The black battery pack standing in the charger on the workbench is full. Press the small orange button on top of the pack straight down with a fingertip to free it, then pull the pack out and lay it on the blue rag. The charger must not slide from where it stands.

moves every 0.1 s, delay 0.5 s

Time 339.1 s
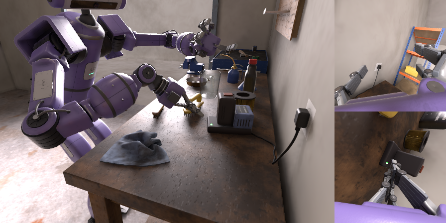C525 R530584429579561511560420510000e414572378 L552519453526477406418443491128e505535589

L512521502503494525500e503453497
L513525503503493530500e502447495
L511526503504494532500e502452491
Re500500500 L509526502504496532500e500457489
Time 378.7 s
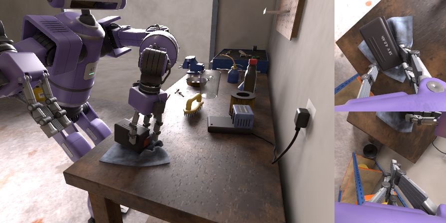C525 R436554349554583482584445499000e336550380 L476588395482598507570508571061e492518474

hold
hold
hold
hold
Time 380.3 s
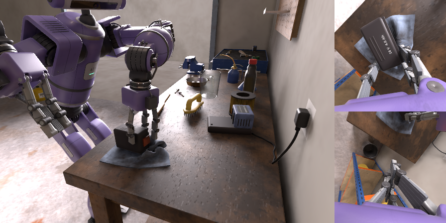C525 R436554349554583482584445499000e336550380 L475588395493600500571505570061e494515477

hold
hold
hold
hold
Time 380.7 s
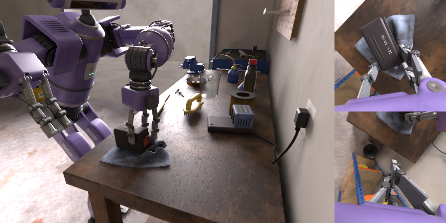C525 R436554349554583482584445499000e336550380 L475588395493600500571505570061e494515477

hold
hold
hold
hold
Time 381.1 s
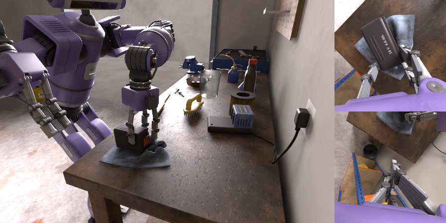C525 R436554349554583482584445499000e336550380 L475588395493600500571505570061e494515477

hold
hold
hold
L500502500500500499539
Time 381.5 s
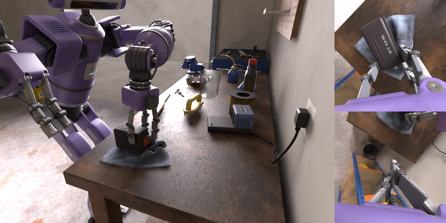C525 R436554349554583482584445499000e336550380 L475588395493600500571505570061e494515477

hold
hold
hold
hold
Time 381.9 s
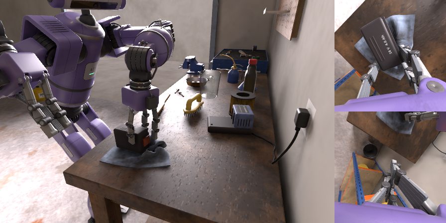C525 R436554349554583482584445499000e336550380 L475588395493600500571505570061e494515477

hold
hold
hold
R500500500500500500540 L500495500
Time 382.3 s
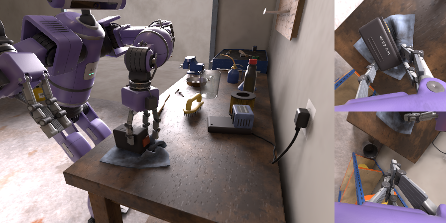C525 R436554349553583482584446499000e336550380 L475588395494600500571504570087e494515477

R500500500500500500540 L501485500
R500500500500500500540 L501474500e499482501
R500500500500500500540 L501465500
R500500500500500500540 L500459500
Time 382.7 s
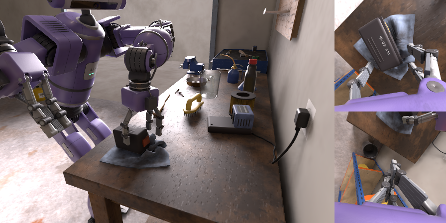C525 R436554349554583482584446499000e336550380 L475588395494600500571504570100e494515477

R500500500500500500540 L500455500
R500500500500500500540 L500458500
R500500500500500500540 L500468500
R500500500500500500540 L500481499e497489500
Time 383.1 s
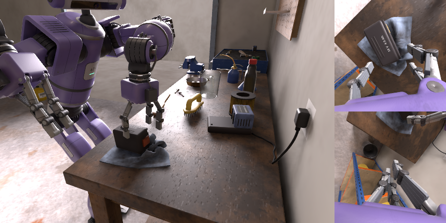C525 R436554349554583482584446499019e336550380 L476578395494600500571504570100e494509478

R500500500500500500535 L500493499e498494500
Le499499500
hold
hold
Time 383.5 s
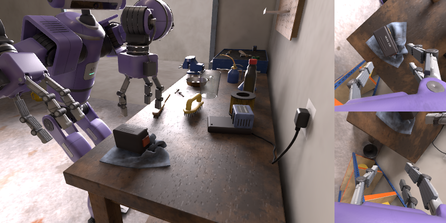C525 R436554349554583482584446499093e336550380 L475560395494600500571504570100e493500479

hold
hold
hold
hold
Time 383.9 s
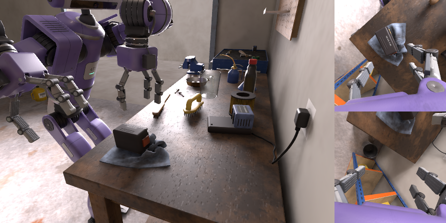C525 R436554349554583482584446499128e336550380 L476558395494600500571504570100e492499478

R499500500
hold
hold
hold
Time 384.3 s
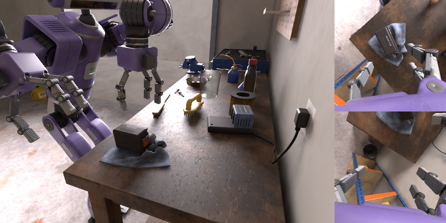C525 R436554349554583482584446499128e336550380 L476558395494600500571504570100e492499478

hold
hold
hold
hold
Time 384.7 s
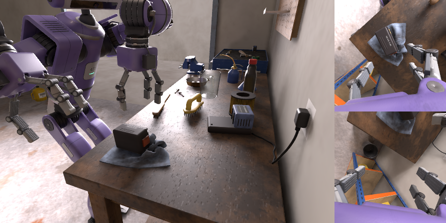C525 R436554349554583482584446499128e336550380 L475558395494600500571504570100e492499478

hold
hold
hold
hold
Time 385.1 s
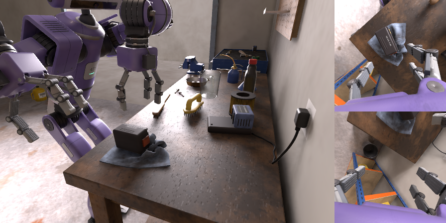C525 R436554349554583482584446499128e336550380 L475558395494600500571504570100e492499478

hold
hold
hold
hold
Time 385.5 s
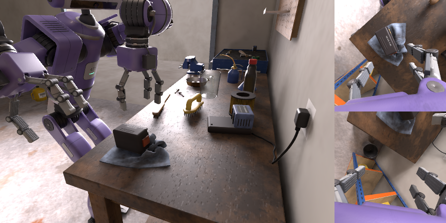C525 R436554349554583482584446499128e336550380 L475558395494600500571504570100e492499478

done
